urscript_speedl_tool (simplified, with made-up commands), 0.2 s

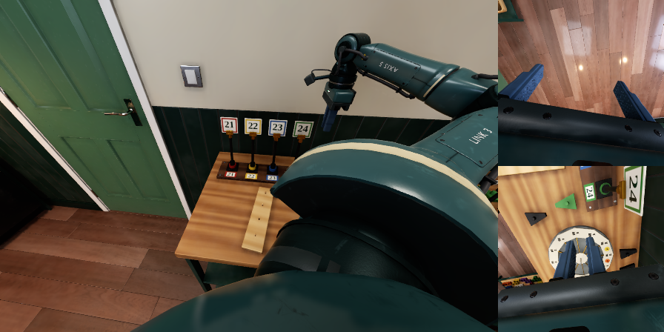R 254 254 508, -1 100 0, 12 0 99, 18. L -473 284 -277, -1 100 0, -50 0 -86, 110. Base. Head -53 40. Camera 569, 0 64 77, 100 0 0

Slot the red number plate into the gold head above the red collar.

right: speedl(in_tool([-0.164, -0.066, 0.000, -0.01, 0.00, 0.00]), a=5)
right: rq_move(214)
left: speedl(in_tool([0.000, 0.000, 0.000, 0.00, 0.00, 0.00]), a=5)
left: rq_move(0)
set_base([0.000, 0.000, 0.00])
set_head([0.00, 0.00])
